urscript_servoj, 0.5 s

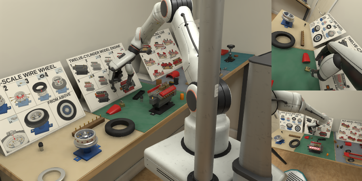R joints 19 36 84 20 81 -135, 667 -54 106, 2 4 -100, 29 95 5, 26, tips 21 33 176, 22 100 178, 9 62 105, -14 57 94, -31 55 84. Torso joints 527. Base. Camera -469 675 641, 75 -54 -38, -60 -80 -5
servoj([0.3300, 0.6263, 1.4637, 0.3549, 1.4128, -2.3498])
rq_move(206)
set_thumb([0.021, 0.033, 0.176])
set_index([0.022, 0.100, 0.178])
set_middle([0.009, 0.062, 0.105])
set_ring([-0.014, 0.057, 0.094])
set_little([-0.031, 0.055, 0.084])
set_torso([0.527])
set_base([0.000, 0.000, 0.0000])

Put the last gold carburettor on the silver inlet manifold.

servoj([0.3297, 0.6967, 1.4189, 0.3410, 1.4559, -2.4311])
rq_move(207)
set_index([0.022, 0.099, 0.178])
set_middle([0.008, 0.062, 0.105])
set_little([-0.030, 0.056, 0.084])
